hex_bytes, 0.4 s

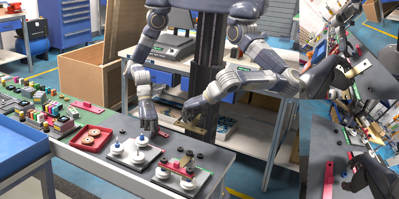R 27 714 1181, -1 100 0, 27 0 -96, 48, tips 15 14 125, 24 78 126, 6 77 126, -10 40 66, -21 39 59. L 189 595 1062, 0 100 0, 84 0 -54, 22, tips 15 -28 124, 24 -65 125, 6 -65 125, -10 -43 56, -22 -42 51. Base. Camera 746, 1 43 90, 100 -3 0

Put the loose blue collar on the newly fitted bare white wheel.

80A7FC8B0800800800ACA80282A8018007D48018007D1801800800800800800800800800800800800800ED2800800800800800800800800800800800800800800800800800800
